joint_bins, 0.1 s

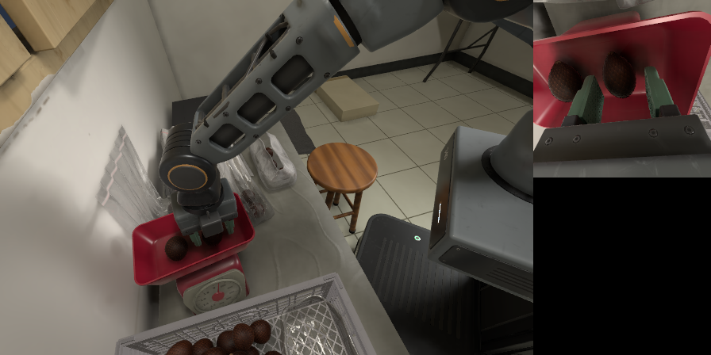R joints -34 57 74 -2 45 73, 537 321 692, 8 2 -100, -59 -80 -6, 52. Torso joints 367. Camera 309 464 1089, 37 -57 -74, -87 -49 -6

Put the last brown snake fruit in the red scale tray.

128 120 131 128 133 128 250 128
